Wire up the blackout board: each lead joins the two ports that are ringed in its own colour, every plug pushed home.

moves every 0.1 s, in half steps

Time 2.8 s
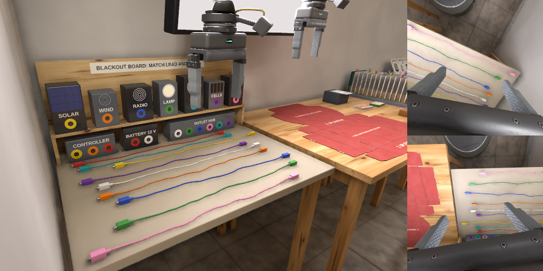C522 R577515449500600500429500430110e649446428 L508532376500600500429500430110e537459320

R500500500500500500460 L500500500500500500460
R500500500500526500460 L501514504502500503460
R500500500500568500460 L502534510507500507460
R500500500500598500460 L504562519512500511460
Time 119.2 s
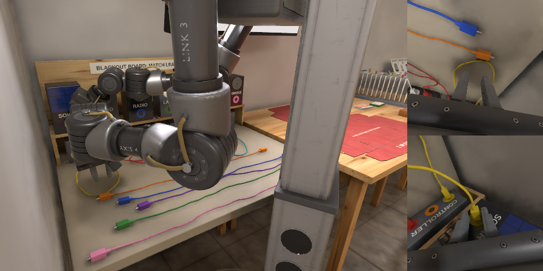C522 R391572446428569503436435459025e507533456 L431594402485591539416509447025e501542341

hold
hold
hold
hold
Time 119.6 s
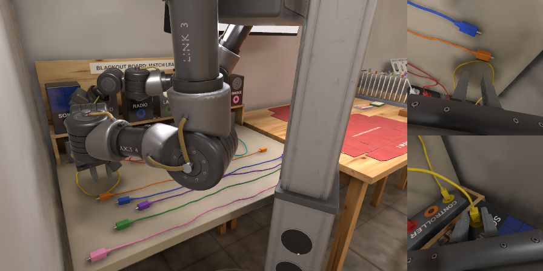C522 R390572445428569503436435459025e507533456 L431594401485591539416509447025e501542341

R512492499e508502508 L506500498501494502500
R523484494e517508510 L513502494501488502500
R537474485 L518502489499484502500
R550468480500500500503 L517502487499482504500
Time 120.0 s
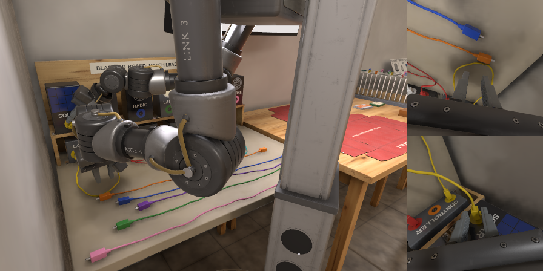C522 R393570444428569503436435459025e510534457 L433595401482591538419508442025e503542335

R571476470 L515502486499480504500
R587488461499500502500 L514504484501480502500
R595498455e573524515 L513500486501480502500
R597500452e563518518 L515500487498480501500
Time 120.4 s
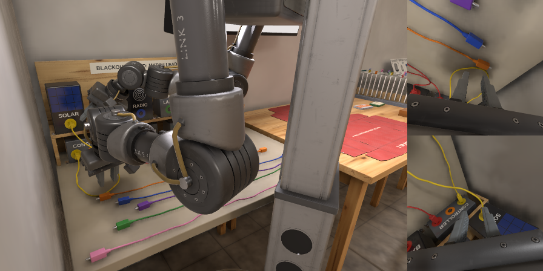C522 R411566436427569502437434459028e524539459 L436595397475591534429506430025e505541324

R594502451501500498500e547510514 L516496491498482501500
R585504454e533506507 L515496494500484500500
R554504470501500498500 L511498495500490500500
hold
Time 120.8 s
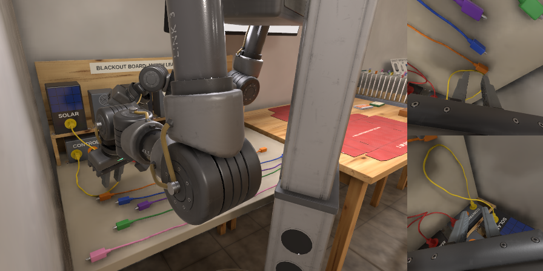C522 R428566428428569502436435459028e532541461 L439594396471591531437506423025e504540319

R500500500
hold
hold
B496500499
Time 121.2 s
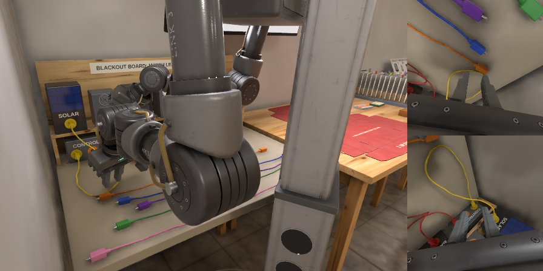C522 R428566428428570503436435459028e531541461 L439594396471591530437506423025e503540318

L500500500 B484500497
B468500497
B454500500
B448499501
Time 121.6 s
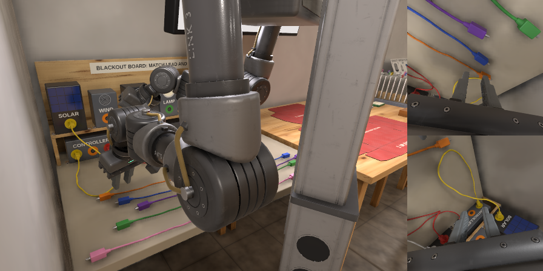C522 R438567426429570504435435461028e544541455 L449595394472591531435506424025e512540314

B450499499
B459499499
B473499499
hold
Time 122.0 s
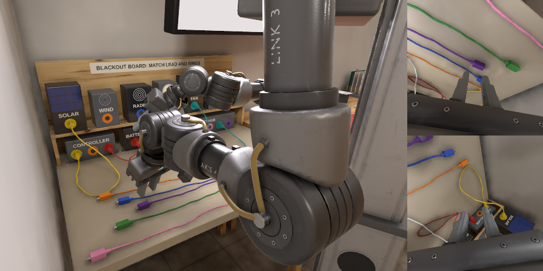C522 R456566417428569505435435461028e560541447 L466594385472591532434506425025e527540306

hold
hold
hold
hold
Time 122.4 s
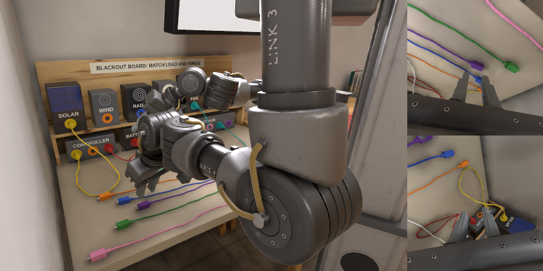C522 R454567417428570505435435461028e559541447 L465595385472591531434506425025e527540306

R504498499
hold
hold
hold
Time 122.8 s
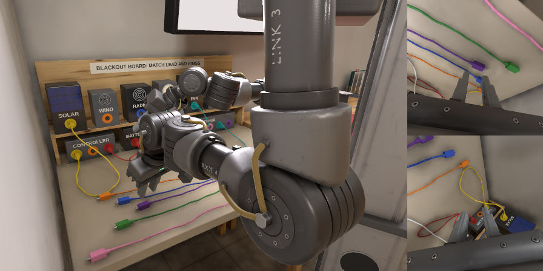C522 R455566418428569505435435461028e560541447 L465594386472591531434506425025e527540306

hold
R512508513496502495500 L499496503501496496500 B500500500
R526522529490504488500 L493492504501492489500
R545536551483508480500 L488490508501486483500
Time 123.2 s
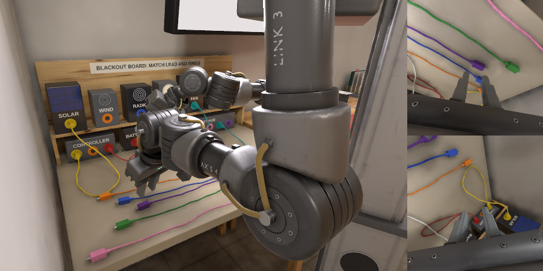C522 R456568419430571504433436463028e563541448 L465594386473591531436507424025e529541310

R560544565479510475500 L485488511500480479500
R573546571480514471500 L481488514497476478500
R578542568484516469500 L479488513495474483500
R585536563488520468500 L475492512492470488500
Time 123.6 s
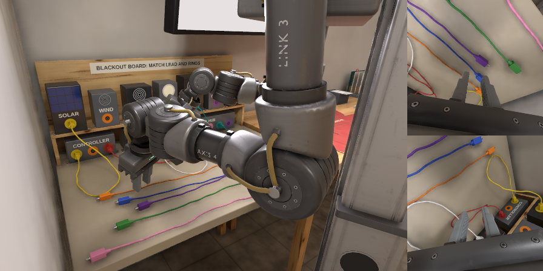C522 R471577434446584499418447479028e577543439 L461591389483595526451515414025e530542324

R589530562492522469500 L472494511489468493500
R592524557497524470500 L472496511487470498500
R594522558501524470500 L475498512486470502500
R595516556504526473500 L476498512487470504500
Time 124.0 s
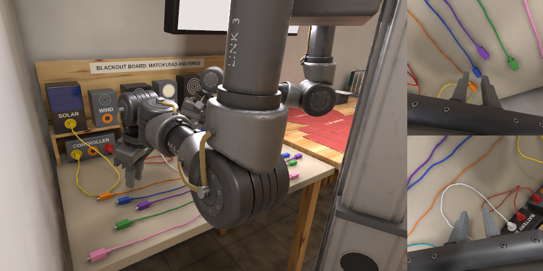C522 R490583445466594503406466495028e585543439 L456591391481597514472508404025e510542319

R596514551506528473500e544488599 L476500512487470506500
R594510544509528474500e538482599 L476502510490470507500
R593510542511530475500e535478596 L473504508490470509500
R592510538514530477500e532476586 L473504508491470511500
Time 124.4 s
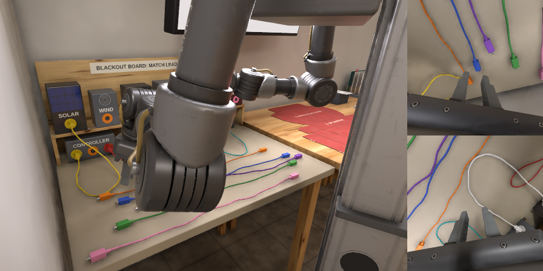C522 R507585454482598512402481510028e594539459 L451591393474597503490500400025e492540320

R592510538514530479500e530474574 L473504508492470513500
R592510538515530481500e529472564 L473504507492470513500
R587510535515530481500e527474552 L475504506493470513500
R587512535515530481500e525474545 L475504506496470514500
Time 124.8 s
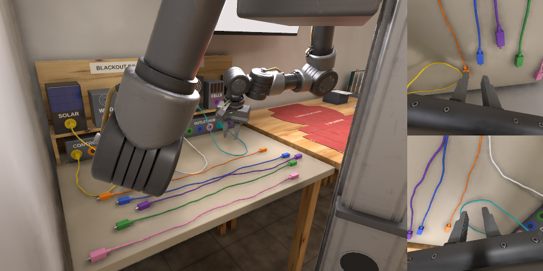C522 R528587463503597525406494533028e600533474 L445592394465593488515493401025e479535326

R585514536515530483500e525476538 L473506507497470516500
R585518538516530484500 L470508505497472516500
R585520538518530484500 L470508505499472515500
R586522540518532484500 L472508505500470515500
